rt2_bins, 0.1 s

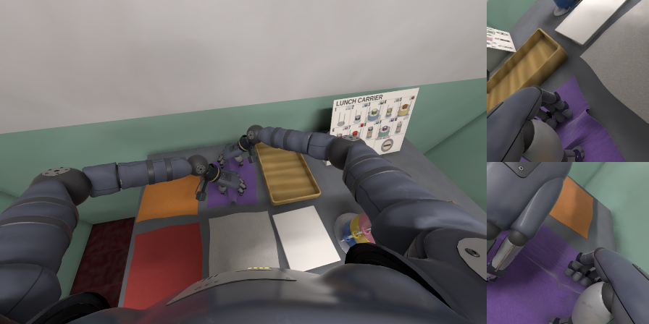R 561 -21 14, 1 0 -100, 12 99 0, 61, tips 15 8 124, 21 85 125, 4 84 125, -12 84 122, -28 86 110. L 420 -7 14, 0 0 -100, 12 99 0, 45, tips 15 -18 124, 21 -78 125, 4 -80 125, -12 -76 122, -28 -78 109. Base. Head -9 54. Camera 119 -11 657, 58 -9 -81, -15 -99 0

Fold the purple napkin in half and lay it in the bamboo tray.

0 128 128 128 128 128 128 137 129 134 127 128 126 128 128 126 128 128 128 128 128 128 128 128 128 128 128 128 128 182 128 129 129 128 128 128 128 129 129 128 130 128 128 130 128 128 128 128 128 128
